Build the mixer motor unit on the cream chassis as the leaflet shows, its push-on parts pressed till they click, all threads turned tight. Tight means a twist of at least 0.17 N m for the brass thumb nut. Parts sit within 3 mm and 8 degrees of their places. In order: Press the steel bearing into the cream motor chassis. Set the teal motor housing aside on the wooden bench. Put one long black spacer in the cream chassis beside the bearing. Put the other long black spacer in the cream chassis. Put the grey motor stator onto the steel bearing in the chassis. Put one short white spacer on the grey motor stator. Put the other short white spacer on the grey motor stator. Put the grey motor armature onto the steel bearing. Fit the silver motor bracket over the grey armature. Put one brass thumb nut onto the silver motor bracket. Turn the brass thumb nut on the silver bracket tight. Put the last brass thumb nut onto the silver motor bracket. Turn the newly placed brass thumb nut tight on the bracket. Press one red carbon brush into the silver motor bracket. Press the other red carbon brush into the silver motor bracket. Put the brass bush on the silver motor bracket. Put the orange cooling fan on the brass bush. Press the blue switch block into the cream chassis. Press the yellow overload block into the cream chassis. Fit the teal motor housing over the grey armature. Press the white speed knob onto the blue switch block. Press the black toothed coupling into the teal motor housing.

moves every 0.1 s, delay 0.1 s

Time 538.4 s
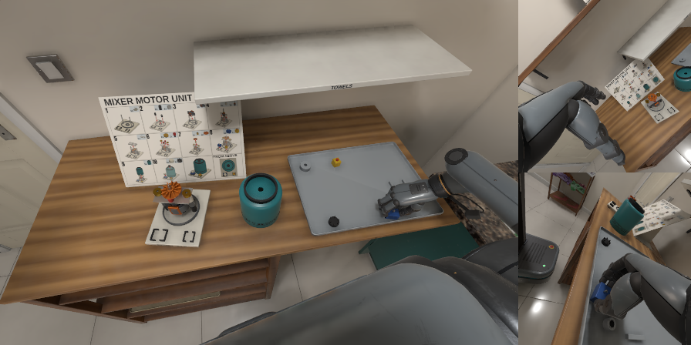C554 R606665334500600500401500513029t517525623i526571624m506571624r487540564e619582255 L396528283500600500500500400096t517513622i529394623m506393625r482393621e376547203 E480554

Rr500500497
Rt506542481r500500497
hold
R500498500r500501497
R500490500
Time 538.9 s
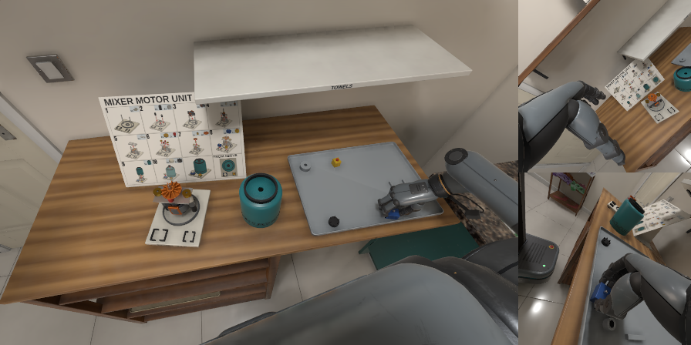C554 R606665334500600500401500513029t516524623i526570625m506570625r487540559e619582255 L396528283500600500500500400096t517513622i529394623m506393625r482393621e376547203 E480554

R500479500
R497466499m500478490r500501499e508481491
R492455497e510475489
R486450498
R481448500
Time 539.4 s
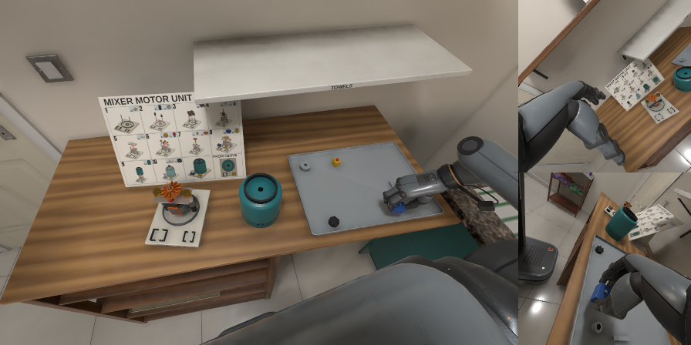C554 R605651333500600500401500513029t516524623i526570625m506570625r487542557e622574251 L396527283500600499500499400096t517513622i529394623m506393625r482393621e376547203 E480554

R475450504
R469455507499499500500
R463461512e503489511
R459466515500498501500e503488517
R456473517500498501500e502489523
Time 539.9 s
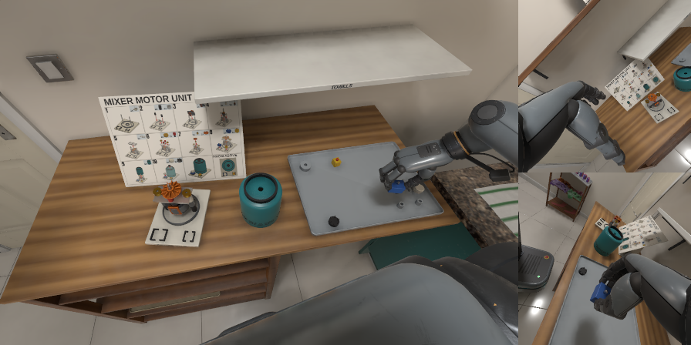C554 R590626336501600500401501512029t516524623i526570625m506570625r487542557e624566250 L396527283500600500500500400096t517513622i529394623m506393625r482393621e376547203 E480554

R453478519e501489528
R451482519500499500500e499488533
R450484519500498500500e498484535
R448485516e495482537
R447486512501499501500e493482534
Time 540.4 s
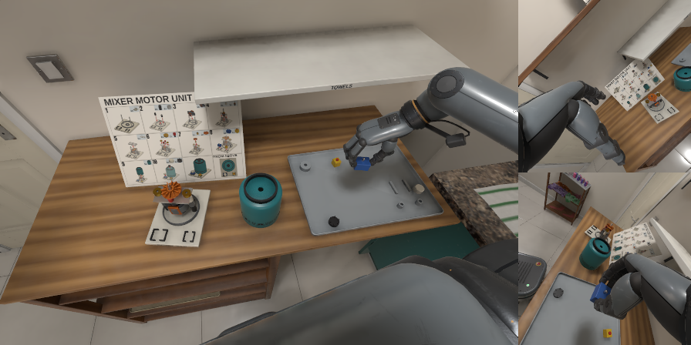C554 R565614345501600500400501509029t516524623i526570625m506570625r487542557e624559266 L396527283500600500500500400096t517513622i529394623m506393625r482393621e376547203 E480554

R447485507501498501500e492478534
R447484503
R447483499
R447483496501499501500
R447483492
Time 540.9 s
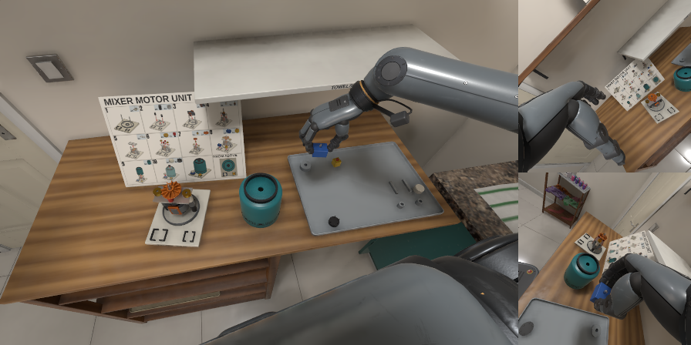C554 R536606348501600500400501507029t516524623i526570625m506570625r487542557e619547284 L396527283500600500500500400096t517513622i529394623m506393625r482393621e376547203 E480554

R447483489
R448484485500499501500
R449484482
R449483481500499501500
R450483480t507542481r500501499
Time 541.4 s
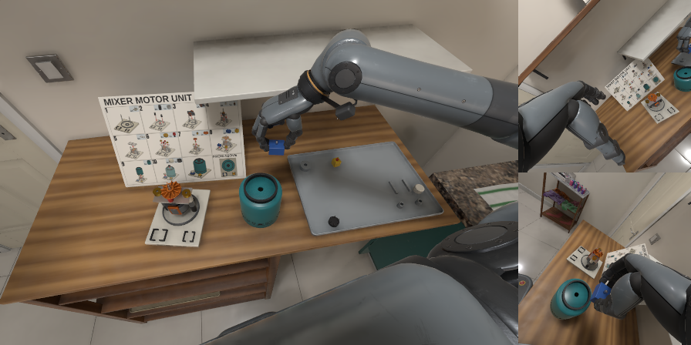C554 R508597341500600500400500505029t516524623i526570625m506570625r487542557e610556300 L396527283499600499500499400096t517513622i529394623m506393625r482393621e376547203 E480554

R450484480501499500500
R453486482
R470491489
R490497496
hold
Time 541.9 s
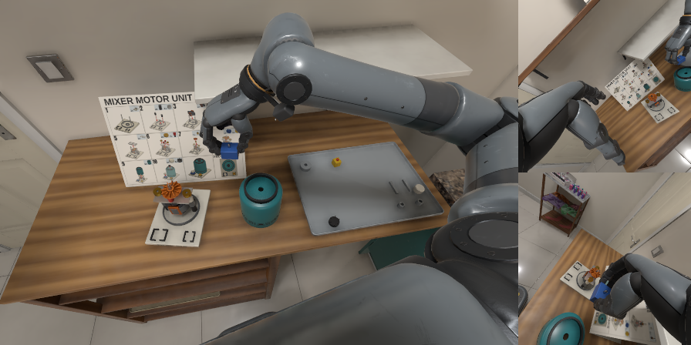C554 R485589332501600501400501504029t517524623i526570625m506570624r486543556e594564315 L396527283500600499500499400096t517513622i529394623m506393625r482393621e377547203 E480554

hold
hold
hold
R477494494
R455489488
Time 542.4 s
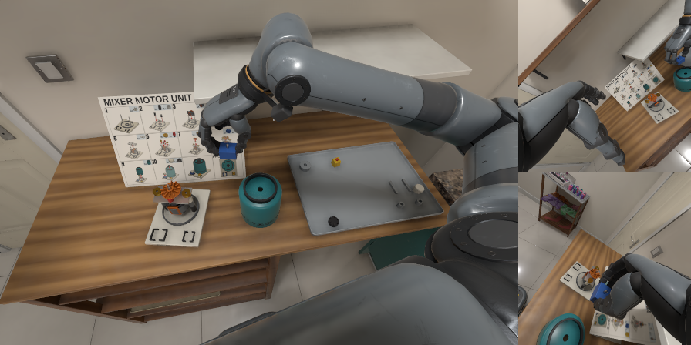C554 R485589332500600501400500504029t517524623i526570625m506570624r486543556e594564315 L396527283500600500500500400096t517513622i529394623m506393625r482393621e376547203 E480554

R445488486500499500500
R444490488
R444491491
R445493494500501501500
R446500497
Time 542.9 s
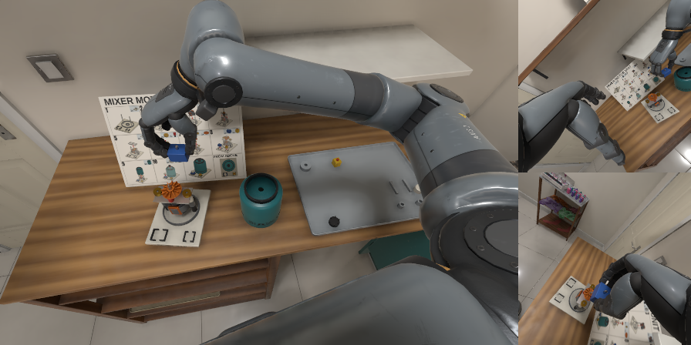C554 R458584326501600500400501503029t517524623i526570625m506570624r486543556e568565327 L396527283500600499500499400096t517513622i529394623m506393625r482393621e377547203 E480554

R448508499
R455524499501501501500e463503500
R465539498e474512496
R476549496
R485553494
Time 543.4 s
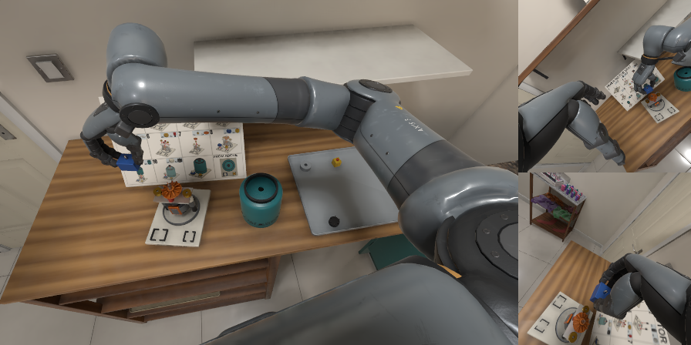C554 R433593324501600500400501504029t517524623i526570625m506570624r486543556e544566329 L396527283500600499500499400096t517513622i529394623m506393625r482393621e377547203 E480554

R491555493500501501500
R494556493
R496557493
R497557492
R499556492
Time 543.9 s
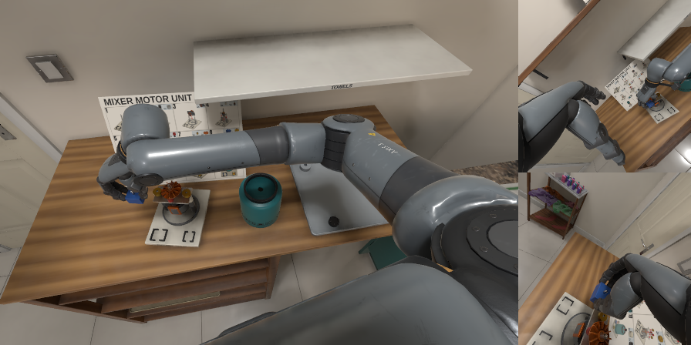C554 R426622320500600500400500505029t517524623i526570625m506570624r486543556e540580324 L396527283500600499500499400096t517513622i529394623m506393625r482393621e376547203 E480554

R501555492
R503553492e501520487
R504549493
R503537495
R502525497
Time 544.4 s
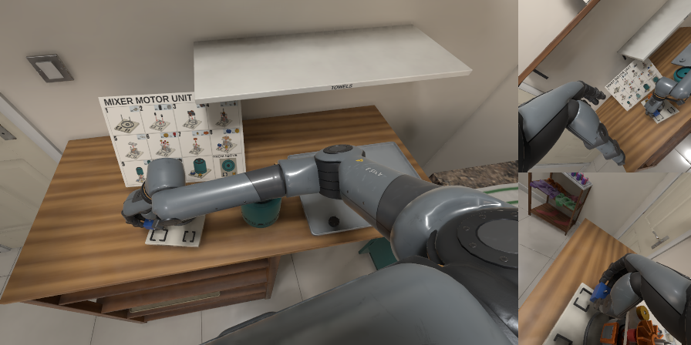C554 R427651316500600500400500505029t517524623i526570625m506570624r486543556e540592316 L396527283500600499500499400096t517513622i529394623m506393625r482393621e376547203 E480554

R500512498
hold
hold
hold
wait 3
R500501499
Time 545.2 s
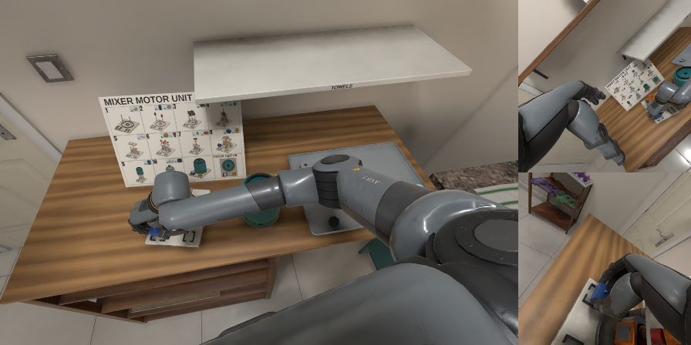C554 R427657315500600500400500505029t517524623i526570625m506570624r486543556e540595314 L396527283500600499500499400096t517513622i529394623m506393625r482393621e376547203 E480554

R500503497500499500500
R500505497
R499505498
R499505499
R500506499
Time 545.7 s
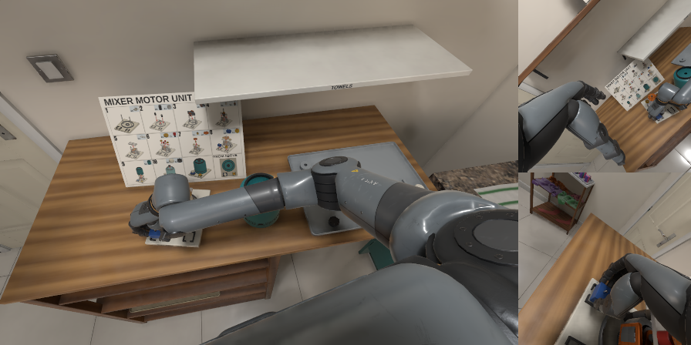C554 R426659314500600500400500504029t517524623i526570625m506570624r486543556e539595313 L396527283500600500500500400096t517513622i529394623m506393625r482393621e376547203 E480554

R501507500
R500500501
R500499501
hold
hold
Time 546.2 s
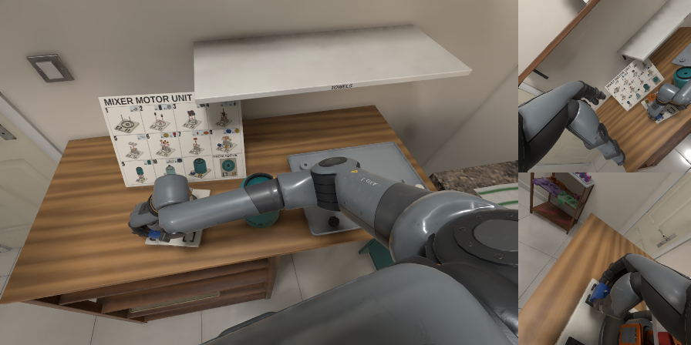C554 R426659314500600500400500504029t517524623i526570625m506570624r486543556e539595313 L396528283500600500500500400096t517513622i529394623m506393625r482393621e377547203 E480554

hold
hold
hold
R500501500
R499502500
hold
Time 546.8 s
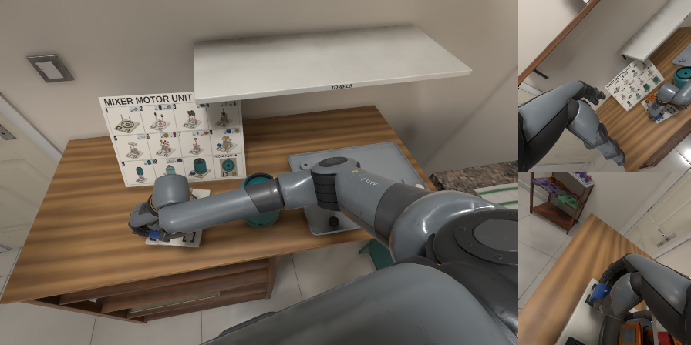C554 R426659314500600500400500504029t517524623i526570625m506570624r486543556e539596313 L396527283500600500500500400096t517513622i529394623m506393625r482393621e376547203 E480554

R500502499
hold
R501501499
Rm500479492
R502502500
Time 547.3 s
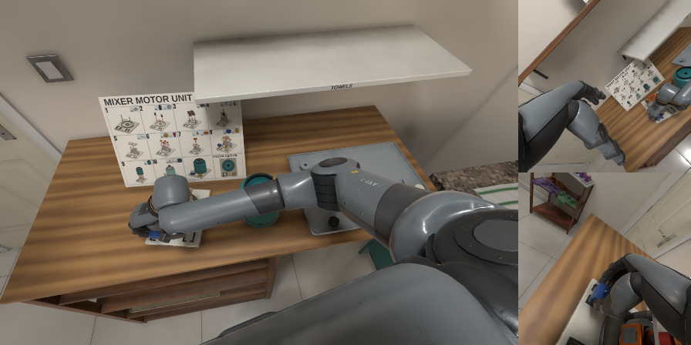C554 R426660314500600500400500504029t517524623i526570625m506570624r486543556e539596313 L396527283500600500500500400096t517513622i529394623m506393625r482393621e376547203 E480554

R501501501
R501501501
R501501502
R501502502
R500502502
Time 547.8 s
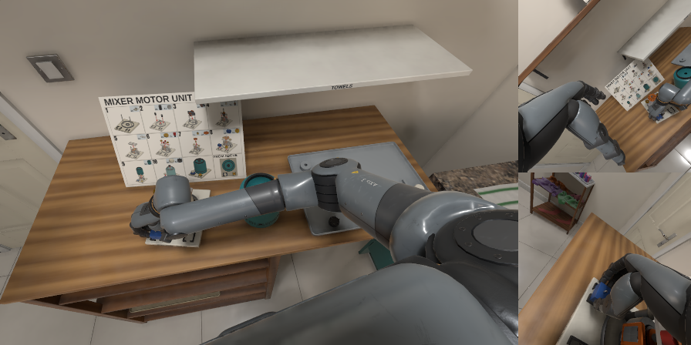C554 R427660314500600500400500504029t517524623i526570625m506570625r486543556e540596313 L396527283500600500500500400096t517513622i529394623m506393625r482393621e376547203 E480554

R499502501500500500500
R499502501
R499502501
R500502500
hold
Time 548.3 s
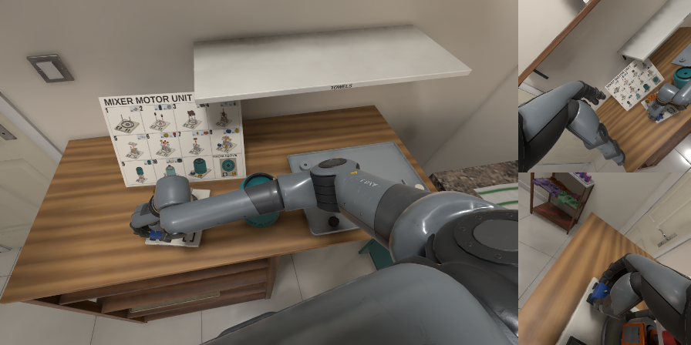C554 R426661315499600500400499504029t518524623i526570625m506570625r486543556e539596313 L396527283500600500500500400096t517513622i529394623m506393625r482393621e376547204 E480554

R500502500
hold
hold
R500503500t505545478i498475491m500477490
R500505500t506548475i498474490m500476489
R500507500i498473490m500475489
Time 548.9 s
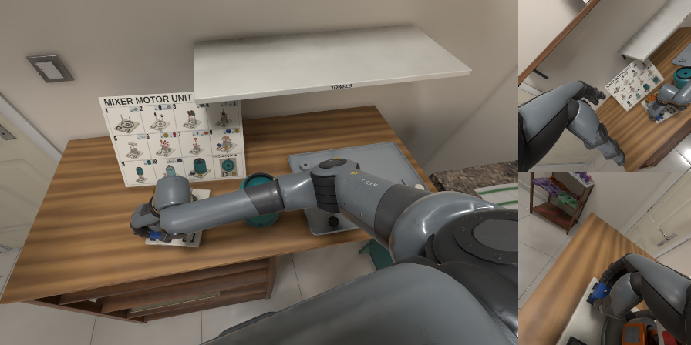C554 R426661314499600500400499504029t517524623i526570625m506570625r486543556e539596313 L396527283500600500500500400096t517513622i529394623m506393625r482393621e376547204 E480554

R501509500
R501512500
R500514501
R500516501
R501517501
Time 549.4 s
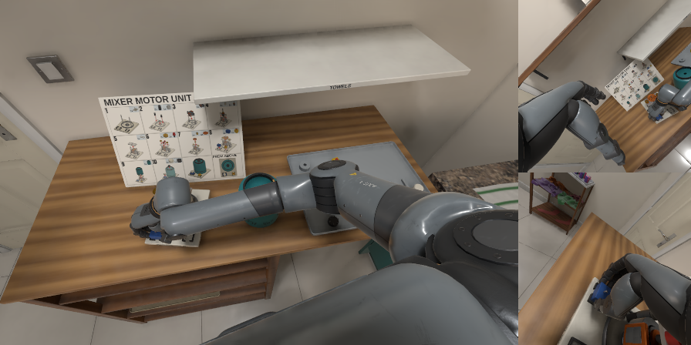C554 R425662315499600501400498504029t517524623i526569624m506569624r486543556e538597313 L396527283499600500500500400096t517513622i529394623m506393625r482393621e375547204 E480554

R501520501
R501522501
R497502502500500500500
hold
hold
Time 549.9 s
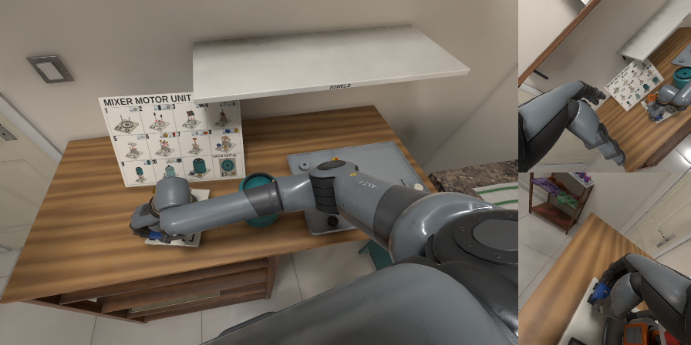C554 R425661315499600501400499504029t516523623i526569624m506569624r486543556e538597313 L396527283499600500500500400096t517513622i529394623m506393625r482393621e376547204 E480554

L499500501
hold
hold
R498501502
R498498502t505540484i499482494m500482492
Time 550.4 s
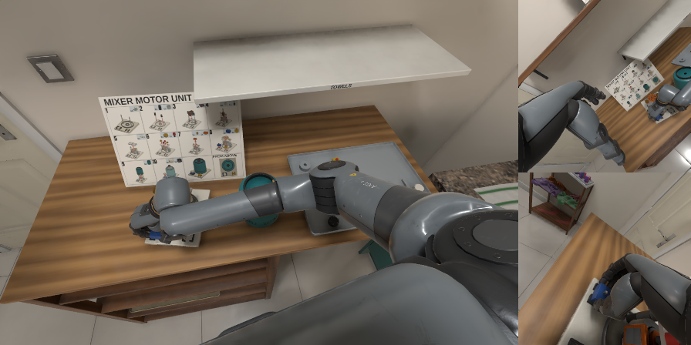C554 R426661314498600501400498504029t517523623i525568624m506568624r486543556e538597313 L396527283500600500500500400096t517513622i529394623m506393625r482393621e376547204 E480554

Rt501515497i499493499m500493498
Rt500499500i500501500m500501500
Rt500499500
R500499500500500500500t500499500i500502500m500502500
Rt500499500i500502500m500502500
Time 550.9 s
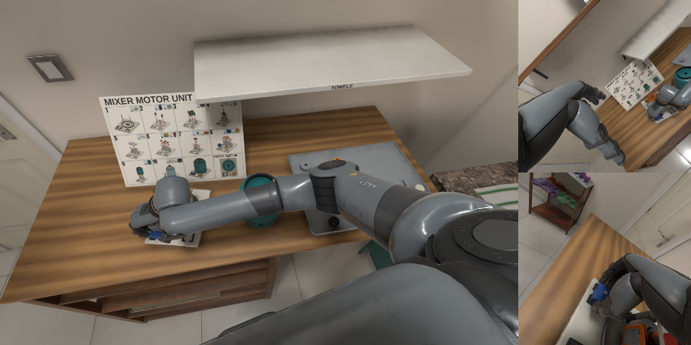C554 R426661314499600501400499504034t517520624i526571624m506570625r486543556e539597312 L396527283500600500500500400096t517513622i529394623m506393625r482393621e376547203 E480554

R500499500t500495500i501505500m500505500r500499502
Rt500496500i501505500r500499505
Rt500498500i500503500m500503500r500499506
Rt500501500i500500501r500499505
Rt500502500i500499500r500499505
Rt500502500r500499504
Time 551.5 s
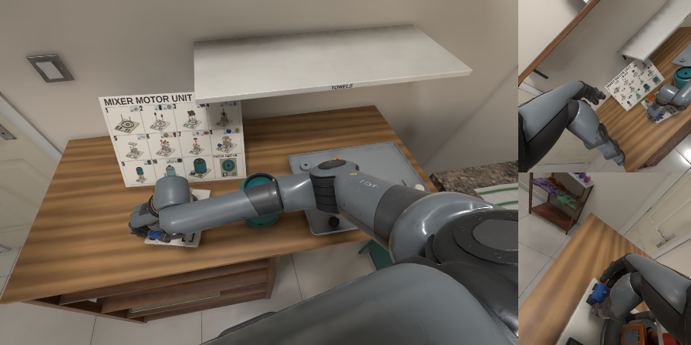C554 R426661314499600501400499504042t517516624i526575625m506575625r487542562e539597312 L396527283500600500500500400096t517513622i529394623m506393625r482393621e376547203 E480554

Rr500499504
hold
hold
R500491500
R501480500t500503500i500498500m500497500
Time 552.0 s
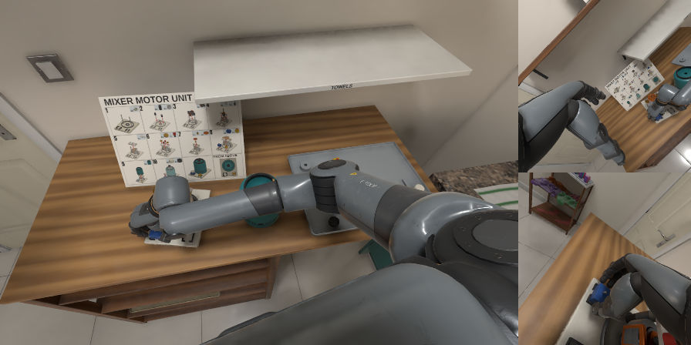C554 R426661314499600501400499504040t517518624i526574625m506575625r487540567e539596312 L396528283500600499500499400096t517513622i529394623m506393625r482393621e376547203 E480554

R507468501t500505500i500495500m500495500
R516461502500501500500m500495500
R524457506500504500500t500504500i500496500m500496500
R530459510499506500500t501512498i500495499m500494498r500500499
R536464514499507499500t500501500i500499500m500499500r500500499
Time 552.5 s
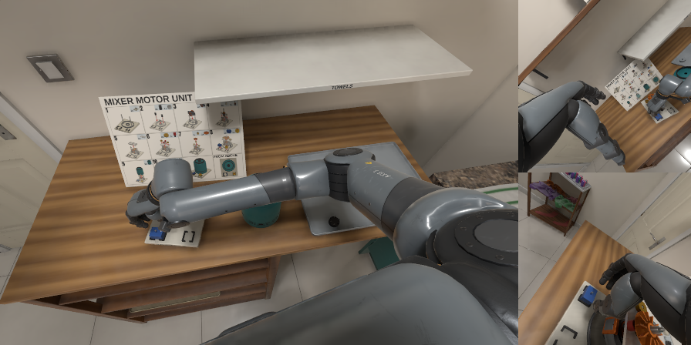C554 R433642316498600501400498508029t517523624i526569625m506569625r487540567e551591318 L396528283500600500500500400096t517513622i529394623m506393625r482393621e377547203 E480554

R540469517499509499500t500509498i500495499m500495498e538484507
R543475520500511499500t499496501i500502501m500502501r500500501
R545481522500512499500r500500501
R547485523499512499500
R548488524499512500500i500501500
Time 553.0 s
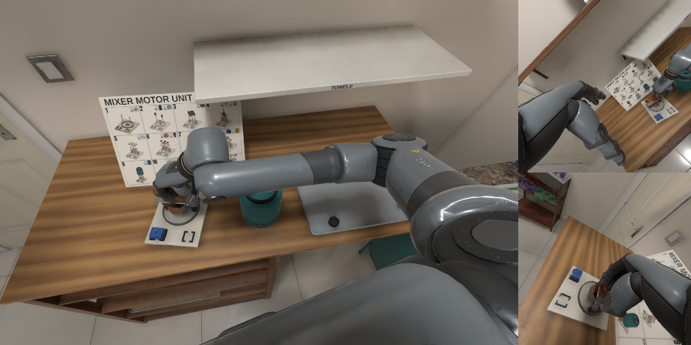C554 R453628325499600501403498524024t517527623i525568625m506568624r487540567e568585319 L396528283500600500500500400096t517513622i529394623m506393625r482393621e376547203 E480554

R548491524500513500500
R547494524500513499500
R547496524500512499500
R548498524500512499500
R548500523499512499500
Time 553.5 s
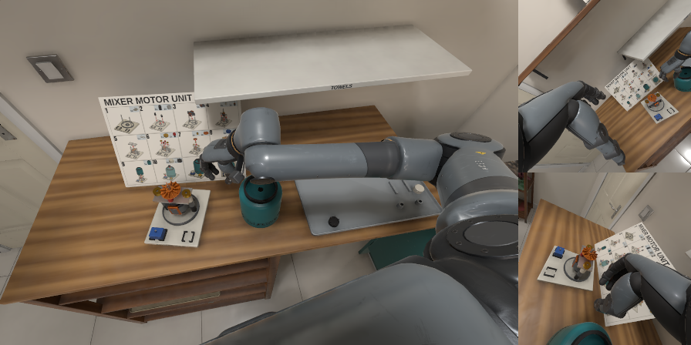C554 R478624339499600501411499546027t517525624i526569625m506569625r487540567e590578312 L396528283500600500500500400096t517513622i529394623m506393625r482393621e376547203 E480554

R549502523499511500500e532474481
R548504523500511500500
R548507523500511499500
R548508523500511499500
R548509524500512500500
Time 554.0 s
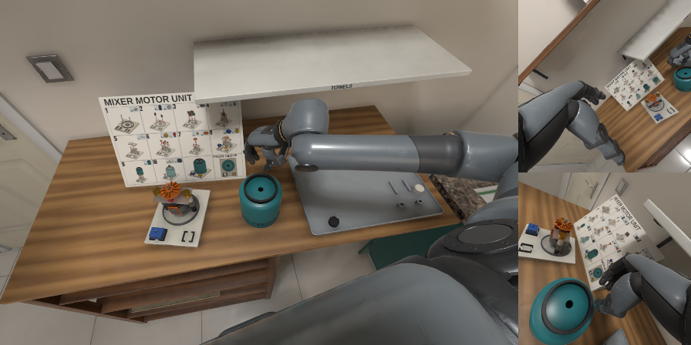C554 R504625351499600500423499564027t517525624i526569625m506569625r487540567e607565302 L396528283500600500500500400096t517513622i529394623m506393625r482393621e376547203 E480554

R548510523500512500500
R548510523500512500500
R548510523500511500500
R547512522500511499500
R547513522500512499500
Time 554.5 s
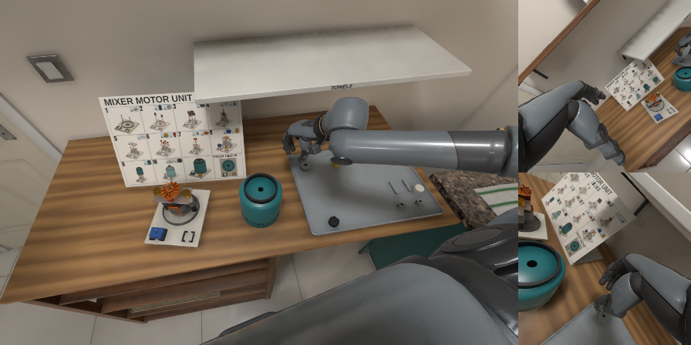C554 R530630364499600500438499579027t517525624i526569625m506569625r487540567e615555293 L396528283500600500500500400096t517513622i529394623m506393625r482393621e376547203 E480554

R547513522500512500500
R547514522500512500500
R546517521500511500500
R545522520500510499500
R542526518500509499500
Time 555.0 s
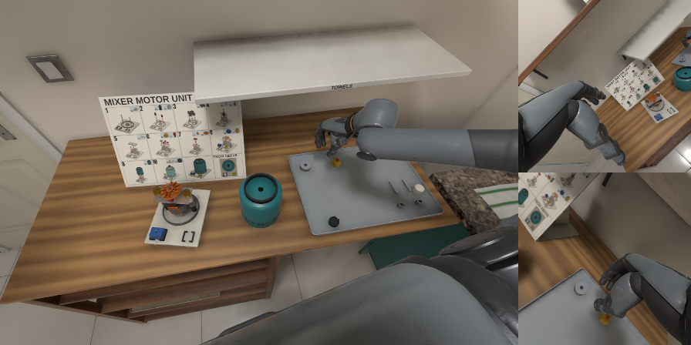C554 R555638376499600499457500590027t517525624i526569625m506569625r487540567e617552290 L396528283500600500500500400096t517513622i529394623m506393625r482393621e376547203 E480554

R537530515501507500500e498516502
R531532511501506500500
R521526507
R512519503
R505509502
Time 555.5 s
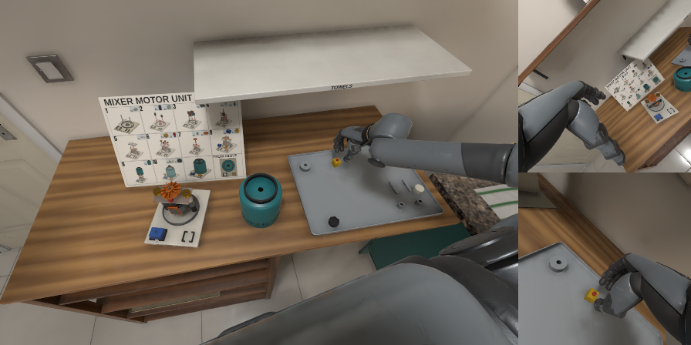C554 R573653383499600500468500595027t517525624i526569625m506569625r487540567e615561290 L396528283500600500500500400096t517513622i529394623m506393625r482393621e376547203 E480554

R502503500
hold
hold
hold
hold
R495506503499501500500
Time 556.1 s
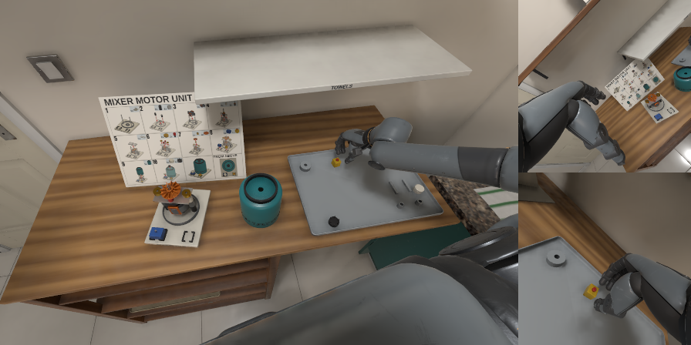C554 R575656384499600500468500595027t517525624i526569625m506569625r487540567e615562290 L396528283500600500500500400096t517513622i529394623m506393625r482393621e376547203 E480554

R490512506
R490514506500501499500
R494514503
R498514501
R500512500
